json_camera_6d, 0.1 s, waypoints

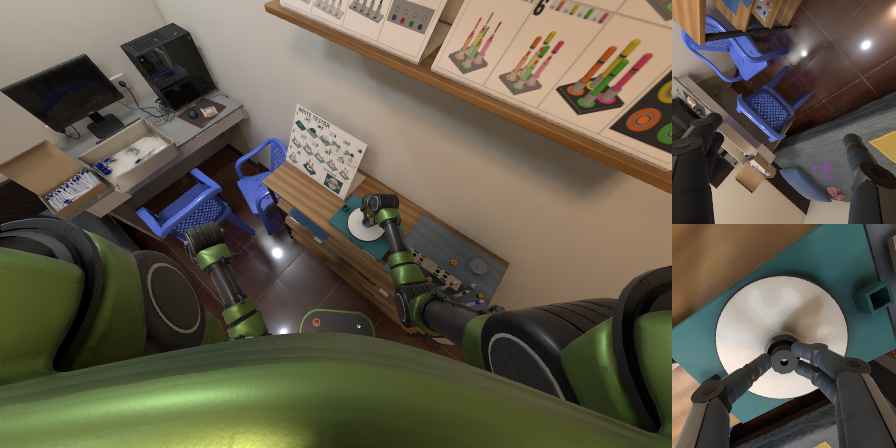R 143 -20 1002, 1 48 88, 41 80 -44, 21, tips 0 -21 145, 12 16 146, -12 18 146. L -435 98 805, -35 -4 94, -13 99 0, 126, tips 0 75 145, 12 -74 147, -12 -74 147. Base. Camera 981, 0 -44 -90
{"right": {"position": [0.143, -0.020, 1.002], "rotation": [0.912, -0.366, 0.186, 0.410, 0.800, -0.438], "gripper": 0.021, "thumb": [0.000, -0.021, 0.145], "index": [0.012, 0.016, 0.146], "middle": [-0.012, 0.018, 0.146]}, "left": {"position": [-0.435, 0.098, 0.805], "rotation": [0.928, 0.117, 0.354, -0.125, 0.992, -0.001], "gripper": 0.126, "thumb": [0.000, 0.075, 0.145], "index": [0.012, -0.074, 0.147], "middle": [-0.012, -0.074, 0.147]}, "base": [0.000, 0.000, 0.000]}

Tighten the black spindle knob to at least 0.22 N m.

{"right": {"position": [0.142, -0.021, 1.001], "rotation": [0.928, -0.335, 0.163, 0.372, 0.816, -0.442], "gripper": 0.020, "thumb": [0.000, -0.021, 0.145], "index": [0.012, 0.018, 0.146], "middle": [-0.012, 0.018, 0.146]}, "left": {"position": [-0.435, 0.098, 0.805], "rotation": [0.929, 0.123, 0.349, -0.133, 0.991, 0.003], "gripper": 0.126, "thumb": [0.000, 0.075, 0.145], "index": [0.012, -0.074, 0.147], "middle": [-0.012, -0.074, 0.147]}, "base": [0.000, 0.000, 0.000]}
